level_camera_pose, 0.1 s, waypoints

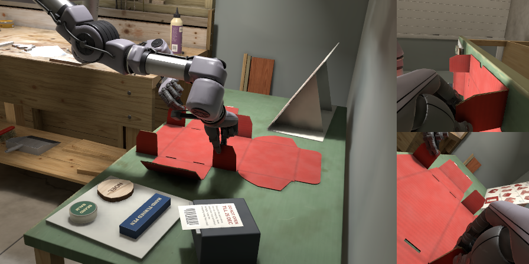R 79 449 952, 18 98 11, 28 -16 95, 0, tips 14 41 124, 21 53 125, 5 53 125, -11 40 59, -27 38 54. L -35 451 1251, 63 62 -46, 48 16 86, 0, tips 15 -41 123, 21 -54 125, 5 -53 124, -11 -40 60, -27 -38 55. Base. Camera 515, 2 39 92, 100 -5 0
R520612488518598511528484595000t500500500i500500500m500500500r500500500l500500500 L491613563563562454548516586000t500500500i500500500m500500500r500500500l500500500 B500500500

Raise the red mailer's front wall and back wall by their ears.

R519613488527596508527485595000t506534481i499482491m500484490r500500498l500501499 L492613563557570456546517587000t505468482i499517492m500516490r500499497l500500498 B499500500
